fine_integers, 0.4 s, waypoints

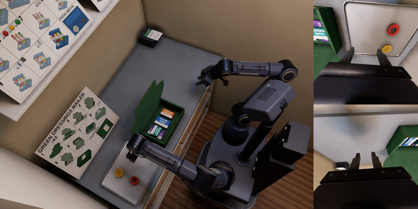R 352 -235 153, 58 1 -81, 0 100 1, 34. L 500 288 128, 20 -2 -98, 10 99 0, 70. Base. Camera 131 558 1364, 28 -40 -87, -91 -41 -9
35233,-23495,15344,67,25208,151,3407,49992,28825,12799,1488,29303,-211,6959,0,0,0

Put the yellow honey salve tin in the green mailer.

35291,-23437,15334,67,25212,152,3407,56713,39556,9259,1754,29282,-214,7259,-1,0,0
